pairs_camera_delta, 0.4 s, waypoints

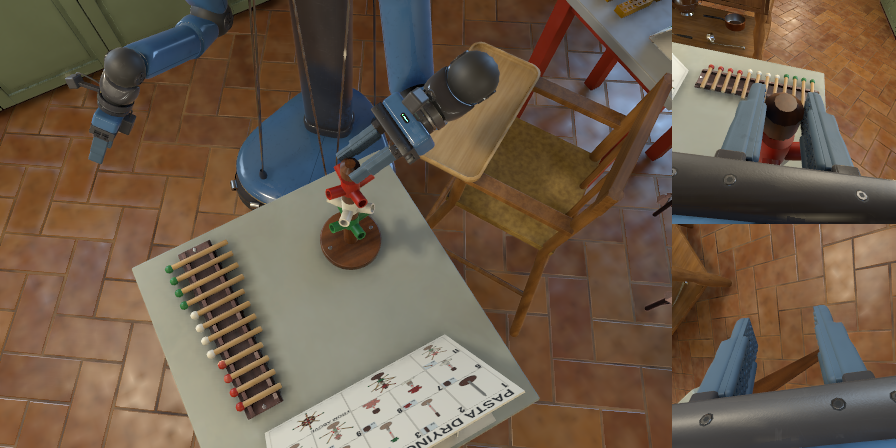R -520 -166 1141, -49 62 61, 2 -69 72, 48. L 25 -93 810, -80 56 20, -48 -81 34, 31. Base. Camera 1859, -3 -38 -93

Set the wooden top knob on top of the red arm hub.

R: position x=+0 y=+0 z=+0 | L: position x=+0 y=+4 z=+10 rotation rx=+0.0 ry=+0.0 rz=+0.0 grip=-6
